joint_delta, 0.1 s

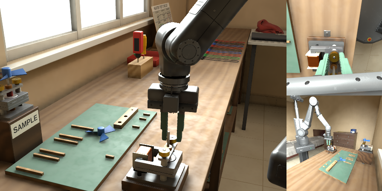R joints -50 35 107 0 39 113, 360 255 117, 0 0 -100, -89 -45 0, 24. Torso joints 491. Base. Camera -18 809 466, 61 -72 -35, -76 -65 0

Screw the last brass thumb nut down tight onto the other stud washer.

R500499501499497500515 B500500500
